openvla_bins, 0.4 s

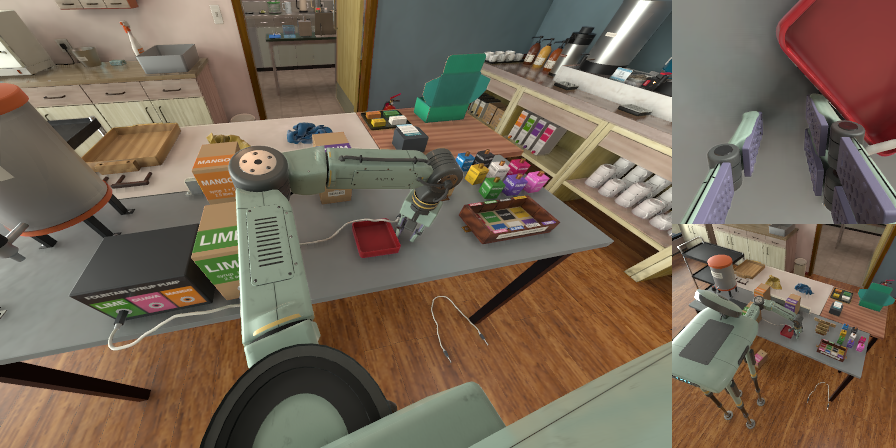R 215 27 675, -3 57 82, -83 -46 30, 31. Base. Camera 1346, 0 -68 -74

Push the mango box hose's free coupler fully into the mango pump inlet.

126 120 121 128 128 128 65 128 128 128
